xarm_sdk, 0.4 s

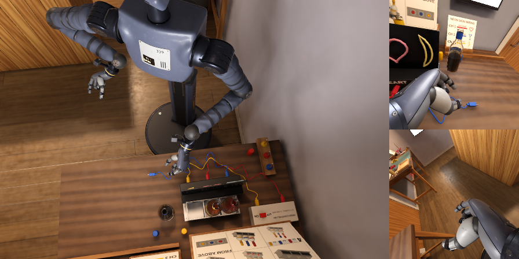R 220 -333 164, 82 3 -57, -20 -92 -35, 53, tips 15 0 124, 15 93 125, 6 43 74, -10 40 66, -22 39 59. L 430 151 108, 41 -59 -70, -79 -61 6, 15, tips 15 -26 124, 15 -69 126, 6 -44 74, -10 -40 66, -21 -39 59. Base. Camera 639 341 1350, -33 -11 -94, -36 93 2
right.set_servo_cartesian([219.8, -332.6, 164.1, -148.4, -48.4, -37.1])
right.set_gripper_position(470)
right.move_thumb(14.7, 0.1, 124.3)
right.move_index(15.0, 93.1, 125.3)
right.move_middle(6.5, 43.2, 74.3)
right.move_ring(-10.1, 40.2, 66.2)
right.move_little(-21.6, 39.0, 59.4)
left.set_servo_cartesian([430.3, 151.1, 107.7, 175.4, -45.5, -48.7])
left.set_gripper_position(136)
left.move_thumb(15.0, -25.7, 124.2)
left.move_index(15.4, -68.6, 125.8)
left.move_middle(6.1, -43.6, 74.1)
left.move_ring(-10.1, -40.0, 66.2)
left.move_little(-21.1, -39.4, 59.4)
base.move(0.0, 0.0, 0.0)

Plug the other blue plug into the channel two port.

right.set_servo_cartesian([219.8, -332.6, 164.2, -148.4, -48.4, -37.1])
right.set_gripper_position(468)
right.move_thumb(14.7, 0.2, 124.3)
right.move_index(15.1, 93.3, 125.3)
right.move_ring(-10.1, 40.2, 66.4)
right.move_little(-21.4, 39.1, 59.5)
left.set_servo_cartesian([443.6, 121.8, 61.8, 179.5, -43.0, -61.5])
left.set_gripper_position(138)
left.move_thumb(14.6, -25.5, 125.0)
left.move_index(15.2, -68.3, 125.7)
left.move_middle(6.0, -43.7, 74.3)
left.move_ring(-10.1, -40.0, 65.9)
left.move_little(-20.9, -39.4, 59.3)
